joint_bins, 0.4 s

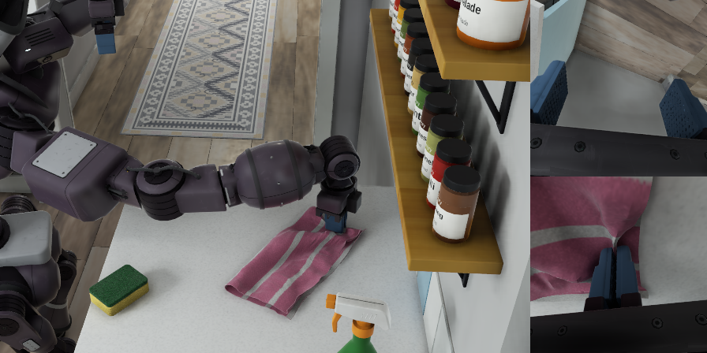R joints 115 71 -55 45 -98 98 -141, 888 -506 18, 4 2 -100, 63 78 4, 3. L joints 157 41 -56 111 -52 106 -64, 456 -52 269, 0 0 -100, 0 100 0, 94. Torso joints 57. Camera 501 -1605 990, 17 79 -59, 98 -20 1

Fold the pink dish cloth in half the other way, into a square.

131 124 127 123 126 129 128 107 128 128 128 128 128 128 128 255 128
